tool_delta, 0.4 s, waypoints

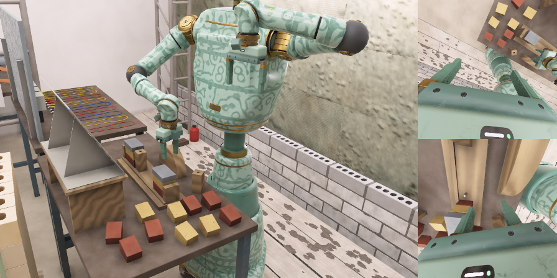R -146 663 1322, 0 100 -1, 60 0 80, 58. L 118 296 1080, 0 100 0, -75 0 67, 110. Base. Camera 800, 1 41 91, 100 -2 0

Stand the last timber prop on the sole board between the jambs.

R362518531500500462500 L500500500500500500500 B500500500
